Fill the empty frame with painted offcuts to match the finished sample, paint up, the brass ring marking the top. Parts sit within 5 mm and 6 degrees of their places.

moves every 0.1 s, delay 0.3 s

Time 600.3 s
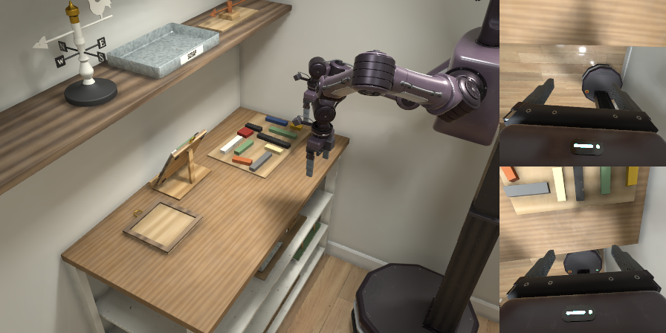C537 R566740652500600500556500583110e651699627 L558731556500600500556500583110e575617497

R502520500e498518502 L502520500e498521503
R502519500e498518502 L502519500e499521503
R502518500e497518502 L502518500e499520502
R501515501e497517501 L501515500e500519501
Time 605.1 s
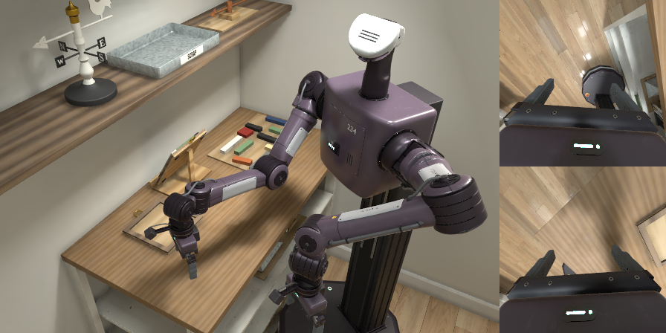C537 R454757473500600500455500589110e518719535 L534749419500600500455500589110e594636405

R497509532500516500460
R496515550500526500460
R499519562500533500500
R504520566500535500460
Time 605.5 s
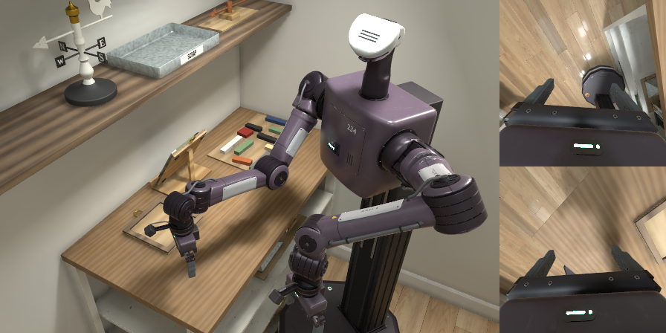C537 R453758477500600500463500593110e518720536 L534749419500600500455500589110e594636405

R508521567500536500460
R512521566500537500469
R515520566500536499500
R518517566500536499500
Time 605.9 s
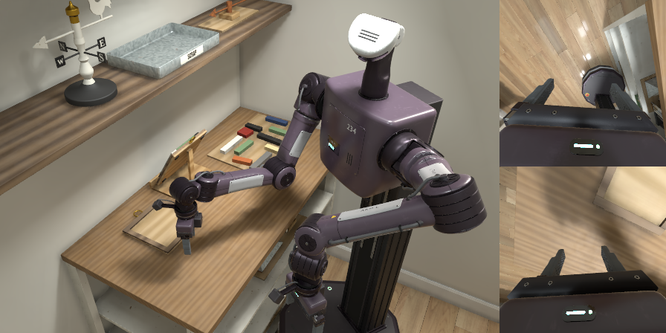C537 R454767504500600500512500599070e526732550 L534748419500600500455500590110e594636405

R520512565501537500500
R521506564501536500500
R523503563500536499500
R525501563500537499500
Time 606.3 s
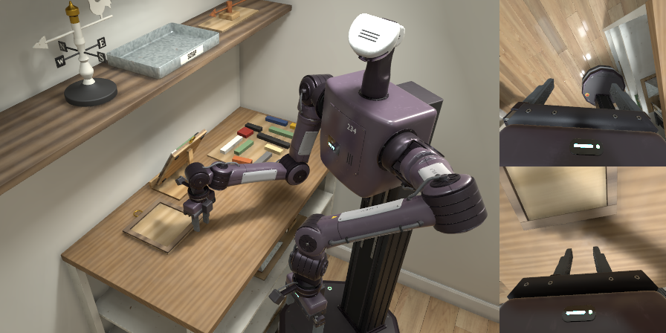C537 R461775532500600499563501578039e540740566 L534748419500600500455500589110e594636404

R526500562501537499500e532499517
R527500562501536499500e531498513
R528501561501536500500
R529501560500536500500
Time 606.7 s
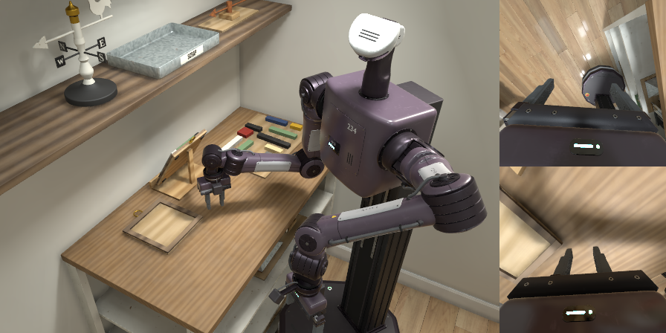C537 R471776560500600499595500532039e555742578 L534748419500600500455500589110e594636405

R529500560500536499500
R530500560500537499500
R530501560501537499500
R530501560501536499500
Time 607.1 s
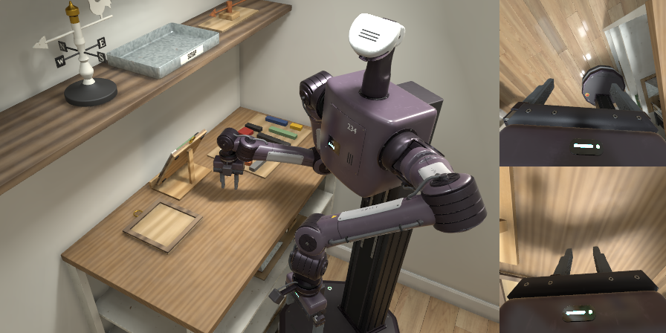C537 R483776587500600499597500477039e569740581 L534748419500600500455500589110e594636405

R531501560500536499500
R531502560500537500500
R531502560500537500500
R531501560500536499500
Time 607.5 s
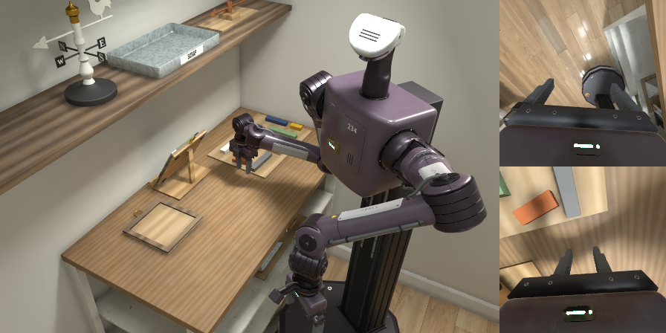C537 R496776613500600500570500429039e575739580 L534748419500600500455500589110e594636405

R530502560500536499500
R530503560500536499500
R530505560500537500500
R529507560500536500500
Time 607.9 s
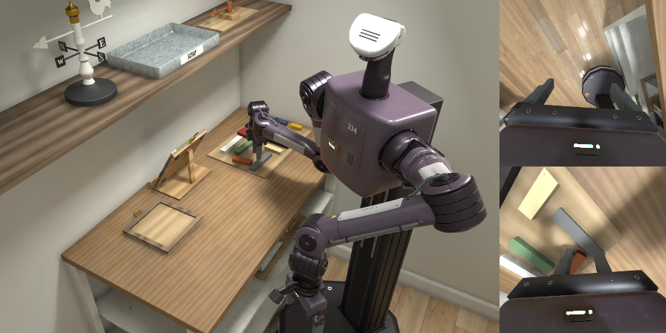C537 R510776640500600499522499402039e572739582 L534748419500600500455500589110e594636405

R525508556500533499500
R521508549500530499500
R514506533501520500500
R507503517501510500500
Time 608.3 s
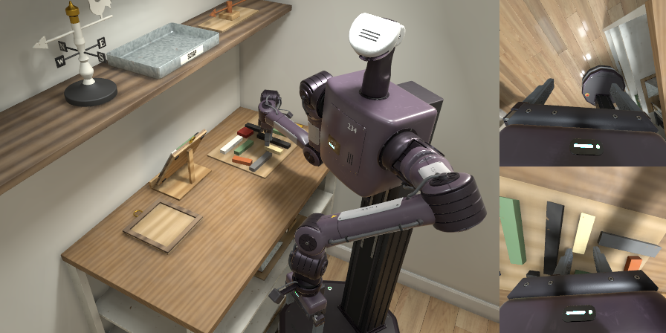C537 R523778666500600499468499405039e565739592 L534748419500600500455500589110e594636405

R503502506500504500500
hold
hold
hold
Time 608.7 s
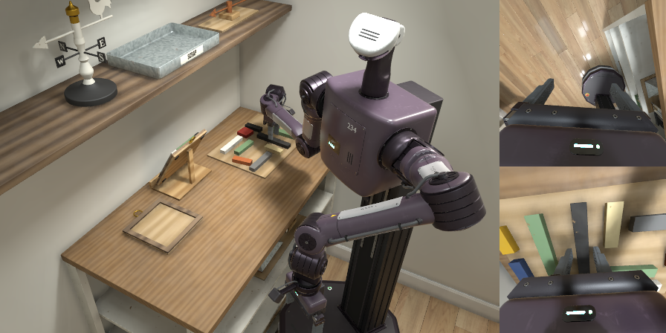C537 R528780679500600500444500417039e558736601 L534748419500600500455500589110e594636405

R501506499
R502511498500500499500
R502510498
R501506500500500500477
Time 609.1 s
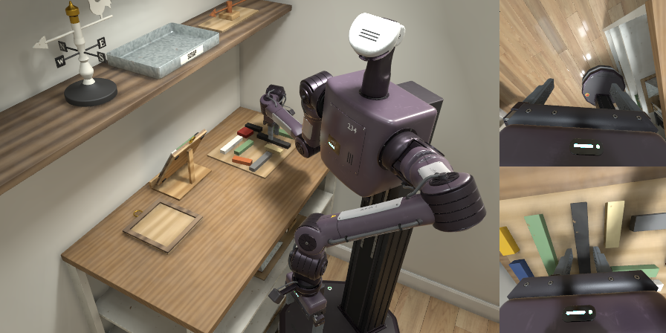C537 R528780679500600500444500417039e557736601 L534748419500600500455500589110e594636405

R501503500
hold
hold
hold
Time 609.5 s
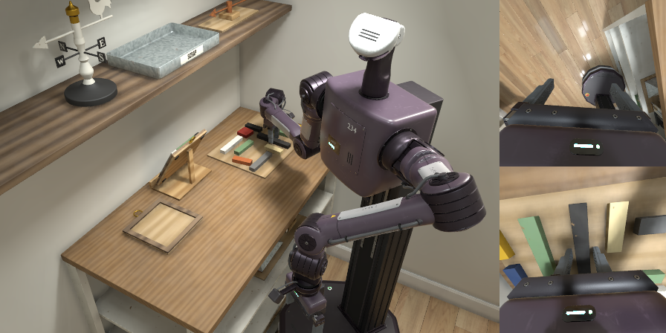C537 R528784678500600500444500417039e556737600 L534748419500600500455500589110e594636405

hold
hold
hold
R501499500
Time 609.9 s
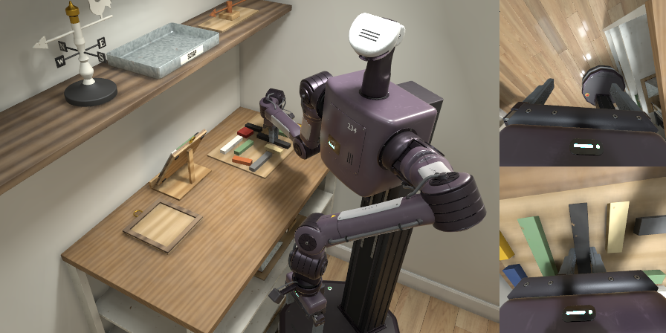C537 R528784678500600500444500417026e555737600 L534748419500600500455500589110e594636405

R501496500
R501491500
R501482500
R500476497500498500500
R494480485500491500500
R488488471500482500500
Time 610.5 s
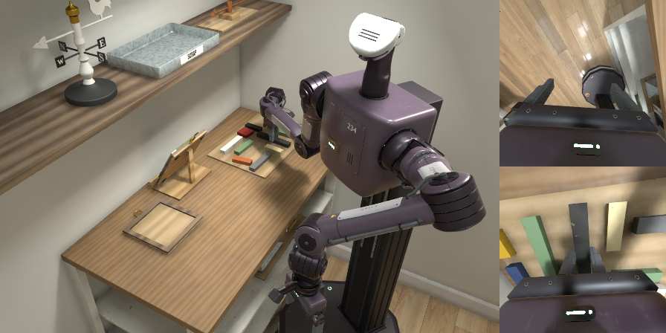C537 R528783678500600500444500417026e556737600 L534748419500600500455500589110e594636405

R481494456500472500500
R475497444499464501500
R472499438499460501500
R471500437499459500500
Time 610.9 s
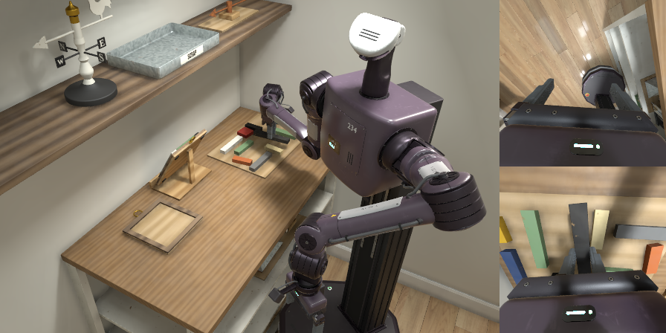C537 R524774670501600501461501408026e564737599 L534748419500600500455500589110e594636405

R471500438499459500500
R470500438499459501500
R468500439499459501500
R467500440499459500500
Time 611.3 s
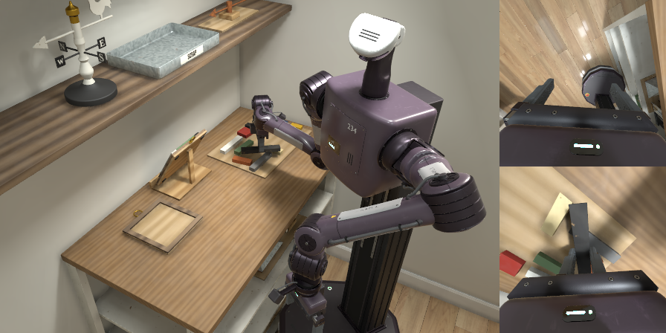C537 R511774643501600501520500402026e571739587 L534748419500600500455500589110e594636405

R466500440499458500500
R465500441499458501500
R464499441499459501500
R463499442500459501500
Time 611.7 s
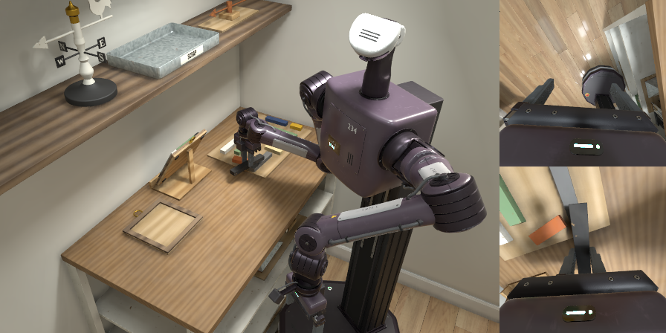C537 R498774619501600500568500427026e574739581 L534748419500600500455500589110e594636405

R461500443500459501500
R460500444499459500500
R458499445499458500500
R456499446499458501500
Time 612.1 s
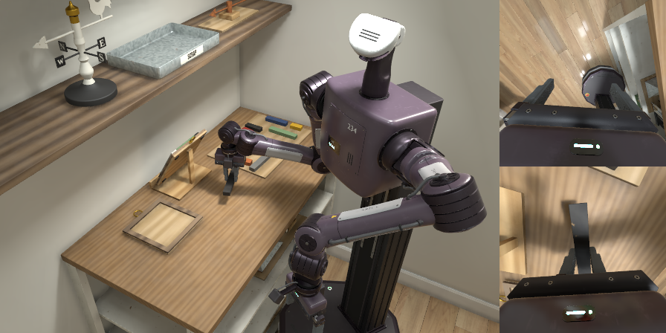C537 R481774590500600500599500489026e569740582 L534748419500600500455500589110e594636405

R455500448500459501500
R453500449500460501500
R451500452499465501500
R449500454499472500500
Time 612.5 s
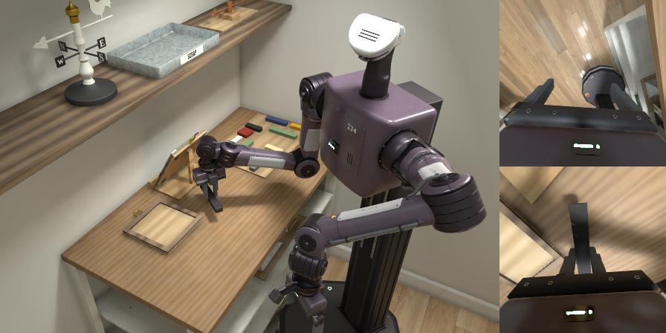C537 R465774568501600500590499543026e551741578 L534748419500600500455500589110e594636405

R446502457500482501500
R444504461500492501500
R448505468
R453505475
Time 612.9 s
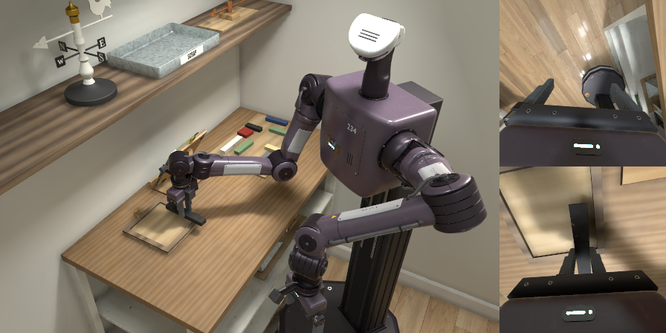C537 R441775543501600500553499584026e530737567 L534748419500600500455500589110e594636405

R466503484
R480501492
R491500499
hold
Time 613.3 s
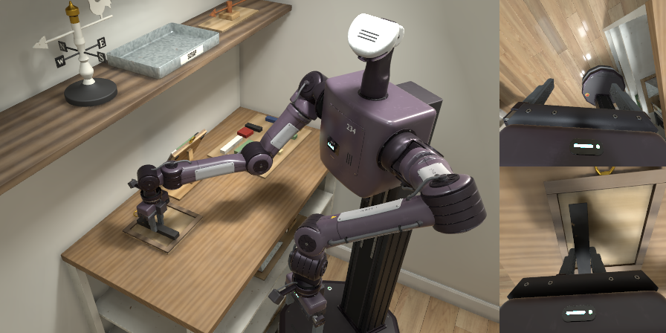C537 R419778530501600501550499587026e507722558 L534749419500600500455500589110e594636404

hold
hold
hold
hold
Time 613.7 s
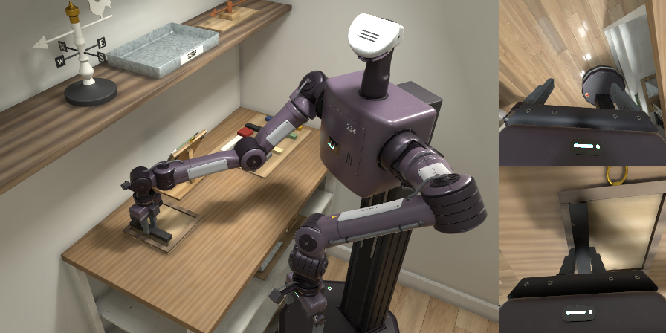C537 R415778528500600500550500586026e502716555 L534748419500600500455500589110e594636404

hold
R502498502
R503498502
hold
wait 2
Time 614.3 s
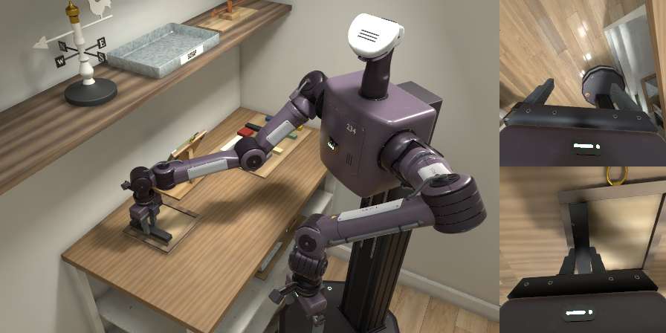C537 R415778529500600500550500586026e502716556 L534748419500600500455500589110e594636404

R501501501499500500500
R501503501499500499500
R501506501499500498500
R500507501499500498500
R501506501
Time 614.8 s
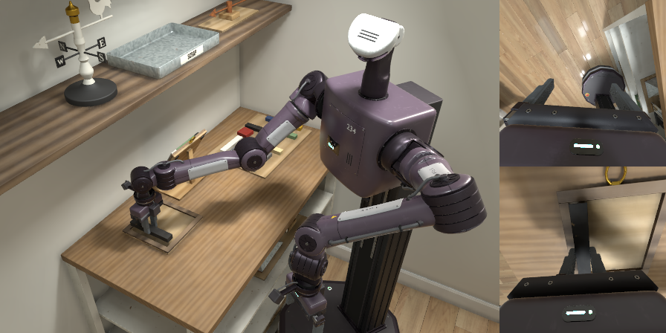C537 R415778529501600500551500586026e502716556 L534748419500600500455500589110e594636404

R501503501
R501501502
R499499502
R499499502
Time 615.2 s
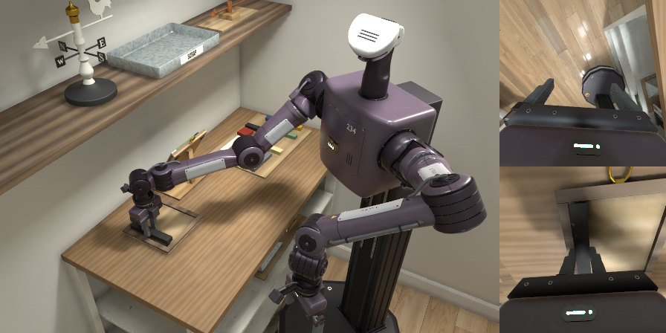C537 R415781529503600499550500586026e500714555 L534748419500600500455500589110e594636404

R500499502
R501500501500500502500
R502501501501500503500
R502502500
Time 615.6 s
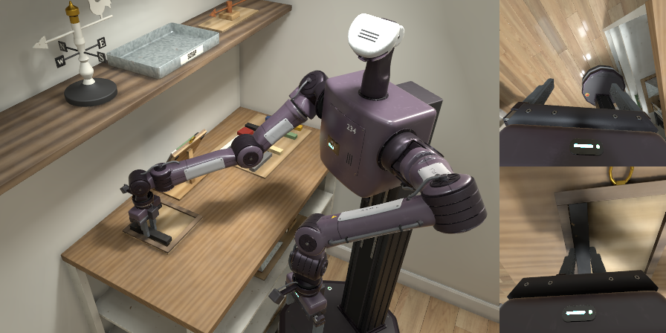C537 R414782529503600499550500586026e499713555 L534748419500600500455500589110e594636404

R501502499501500501500
R500501499
R501501499500500500510
hold
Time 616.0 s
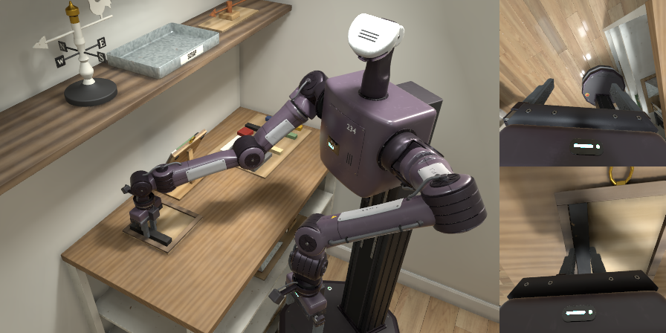C537 R414783529501600500551500586026e500714555 L534748419500600500455500589110e594636404

hold
hold
hold
hold
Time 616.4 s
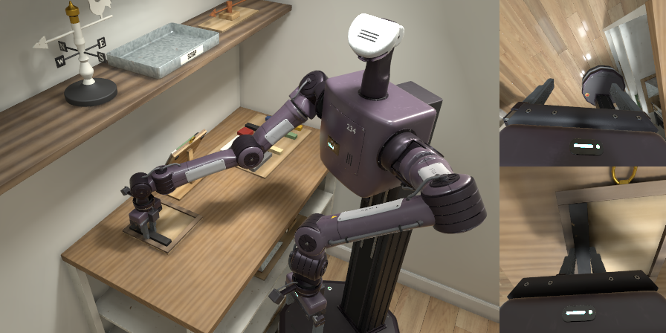C537 R414784528501600500551500586026e500713555 L534748419500600500455500590110e594636405

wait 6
R502496502
R502492502
R503485502
R505481502500500500503
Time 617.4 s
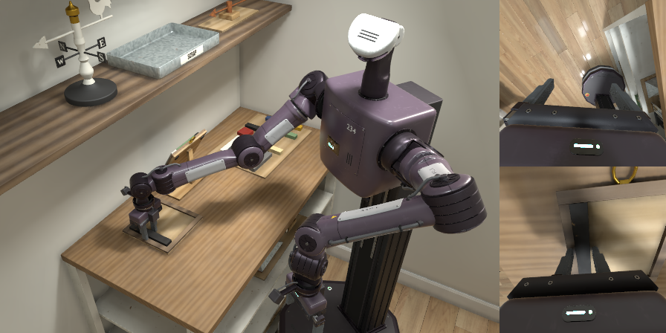C537 R414784528500600500551500586036e500713555 L534748419500600500455500589110e594636404

R515484507
R527491513
R541496523
R549498531
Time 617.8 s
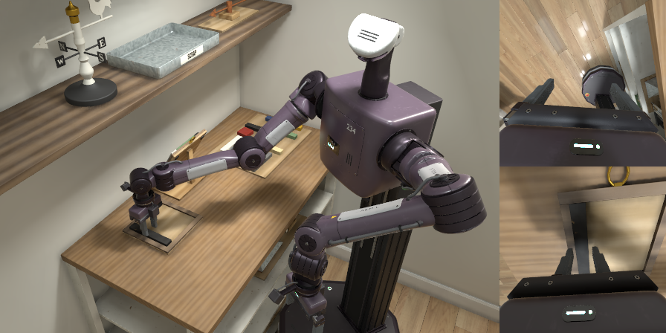C537 R414779529500600500551500586036e502715555 L534748419500600500455500589110e594636404

R553501537500501500500
R553501541500502500500
R551501545500508499500
R548501548500515499500e546514516
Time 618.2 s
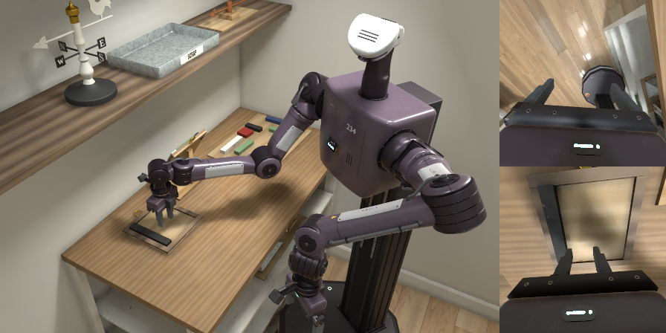C537 R431775538500600500551500586039e518730562 L534748419500600500455500589110e594636404

R545501550500520499500
R543501552500523499500
R541501554500525499500
R539501556500526499500
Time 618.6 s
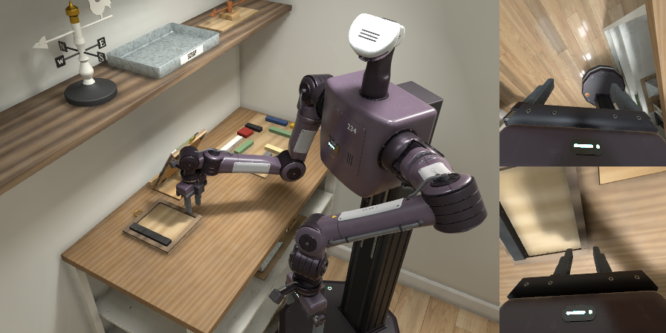C537 R452775556499600500561501580039e540740571 L534748419500600500455500589110e594636405

R536500558500526499500
R533500558501525499500
R531501560501525500500
R529501562500526500500
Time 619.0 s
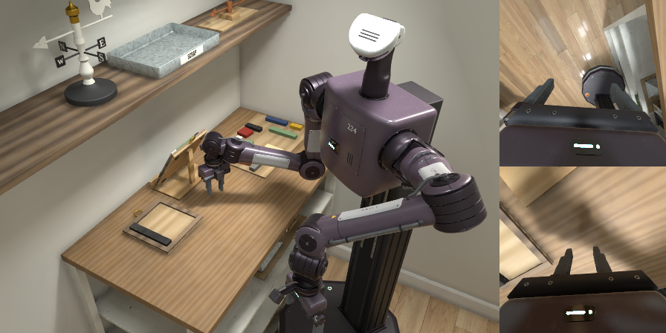C537 R470775579500600499585501553039e558742576 L534748419500600500455500589110e594636405

R526501562500526499500
R523501563501525499500
R520501565501525500500
R517502566500525500500
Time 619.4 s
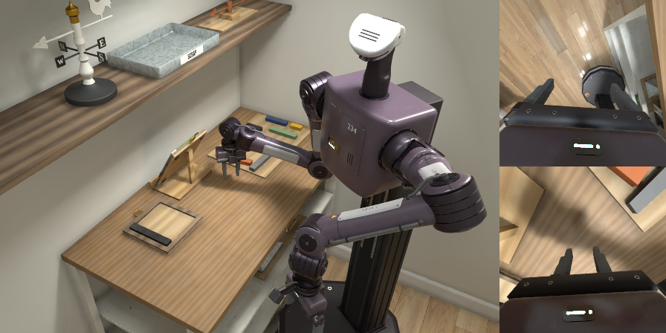C537 R484775605499600499598501517039e566741575 L534748419500600500455500589110e594636405

R513504567500525499500
R509506567501525499500
R505506563501524500500
R502506556501521500500
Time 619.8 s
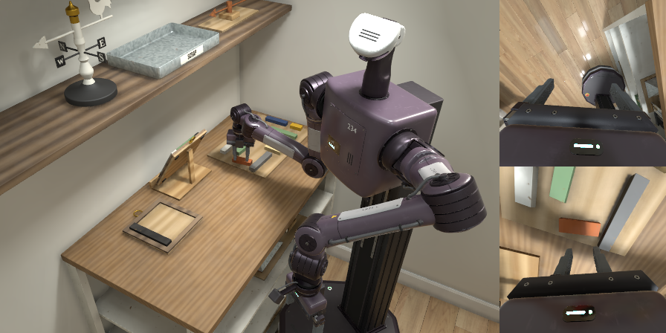C537 R493776632500600499598500480039e561741579 L534748419500600500455500589110e594636405

R500504539501515500500
R500502521501508500500
R500501509501504500500
hold
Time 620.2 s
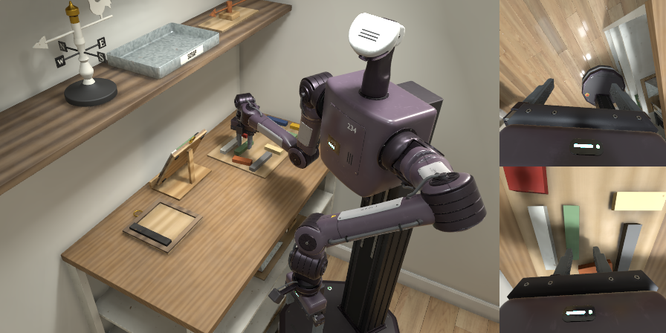C537 R495779659500600499585499447039e550739591 L534748419500600500455500589110e594636405

hold
hold
hold
hold
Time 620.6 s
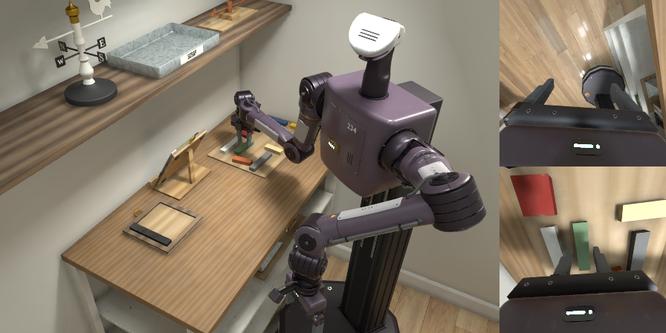C537 R495779665500600500580500441039e547738595 L534748419500600500455500589110e594636405

hold
R500500499
hold
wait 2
R501506500
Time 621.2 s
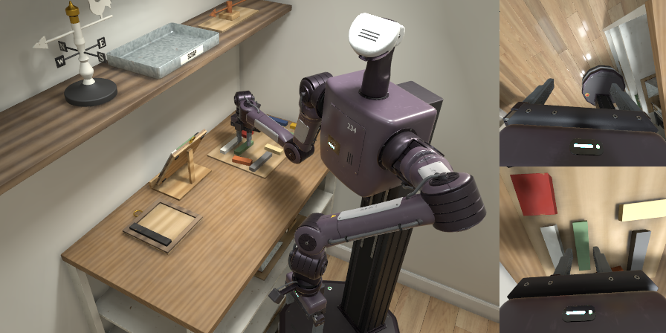C537 R494780665500600500581500441039e547738595 L534748419500600500455500589110e594636405

R501511500
R501511500
R501507500500499501477
hold
R501500500500500500500
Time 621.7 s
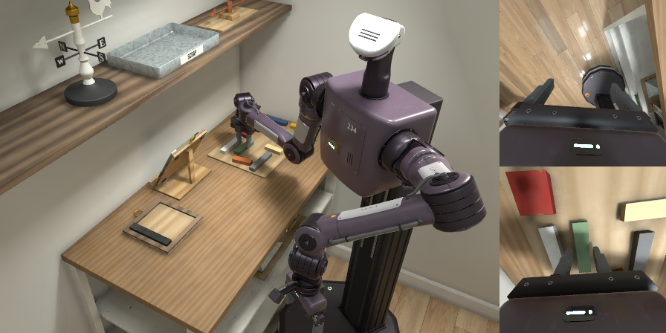C537 R494782665500600500581500441039e546738594 L534748419500600500455500589110e594636405

R501499500
hold
hold
hold
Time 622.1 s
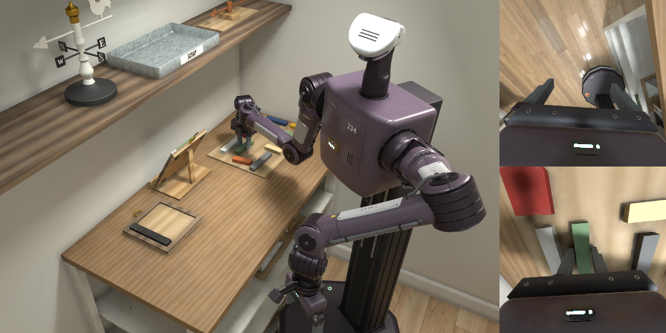C537 R494784665500600500581500442032e546738593 L534748419500600500455500589110e594636405

R501496500
R501491500
R501482499
R502476497
R502479485
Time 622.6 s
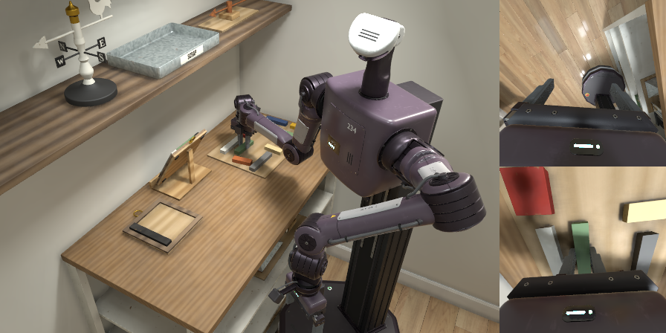C537 R494783665500600500581500441026e546738593 L534748419500600500455500589110e594636405

R501487471
R499494454499499500500
R495498442499498500500
R491499436
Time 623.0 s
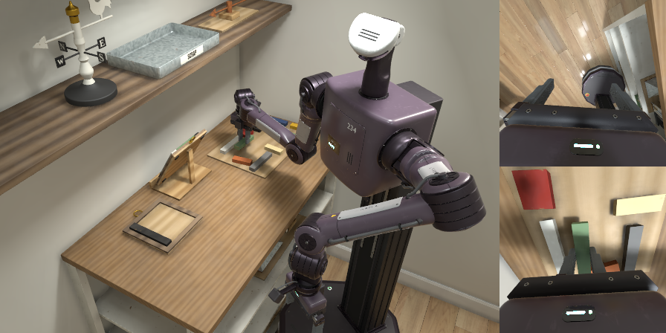C537 R495775660500600500581500441026e549738594 L534748419500600500455500589110e594636405

R488499435500499500500
R484500437499498500500
R481500438
R478500438499499500500
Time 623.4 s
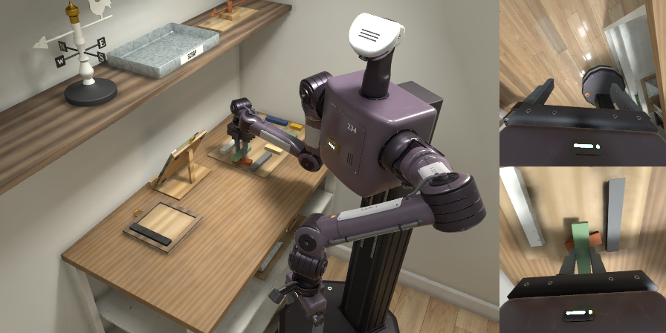C537 R491774635500600500582500443026e560740586 L534748419500600500455500589110e594636405

R476500439500498500500
R473499441
R472499442499499501500
R469499442499499501500
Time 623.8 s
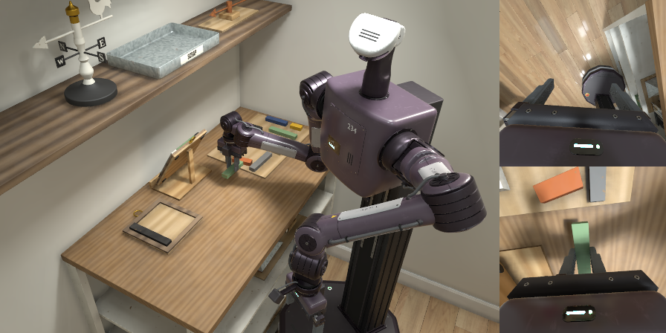C537 R482774607501600500583500445026e565740585 L534748419500600500455500589110e594636405

R466499444500498501500
R464499446
R461499448499499500500
R457499450499499500500
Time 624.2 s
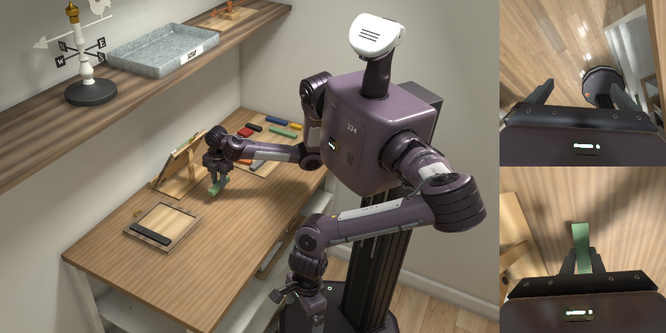C537 R469774581500600500585500447026e557740587 L534748419500600500455500589110e594636405

R454499453500498501500
R450499459
R446499466
R441501478
